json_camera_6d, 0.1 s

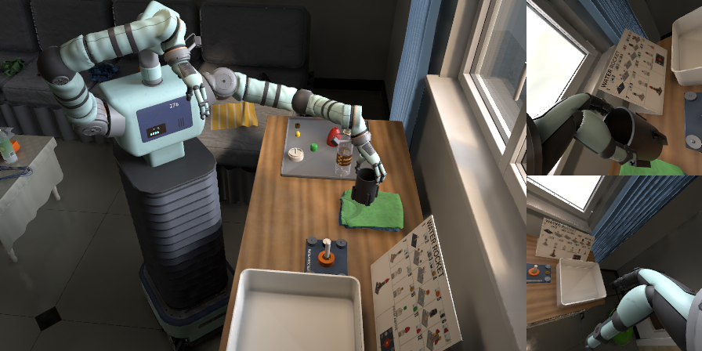R -172 -181 1169, 2 77 63, 54 53 -66, 81, tips 13 -10 103, 18 89 104, 3 90 105. L 338 2 1462, 2 76 64, -71 -44 55, 64, tips 13 -1 105, 18 -77 106, 3 -78 106. Base. Camera 1242, -2 -77 -63
{"right": {"position": [-0.172, -0.181, 1.169], "rotation": [0.844, -0.353, 0.405, 0.536, 0.528, -0.658], "gripper": 0.081, "thumb": [0.013, -0.010, 0.103], "index": [0.018, 0.089, 0.104], "middle": [0.003, 0.090, 0.105]}, "left": {"position": [0.338, 0.002, 1.462], "rotation": [-0.703, 0.467, -0.536, -0.711, -0.444, 0.546], "gripper": 0.064, "thumb": [0.013, -0.001, 0.105], "index": [0.018, -0.077, 0.106], "middle": [0.003, -0.078, 0.106]}, "base": [0.000, 0.000, 0.000]}

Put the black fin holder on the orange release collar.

{"right": {"position": [-0.172, -0.181, 1.170], "rotation": [0.844, -0.353, 0.405, 0.537, 0.529, -0.657], "gripper": 0.081, "thumb": [0.013, -0.010, 0.103], "index": [0.018, 0.089, 0.104], "middle": [0.003, 0.090, 0.105]}, "left": {"position": [0.307, 0.049, 1.435], "rotation": [-0.779, 0.414, -0.470, -0.626, -0.485, 0.610], "gripper": 0.049, "thumb": [0.014, -0.020, 0.105], "index": [0.017, -0.063, 0.106], "middle": [0.003, -0.074, 0.105]}, "base": [0.000, 0.000, 0.000]}
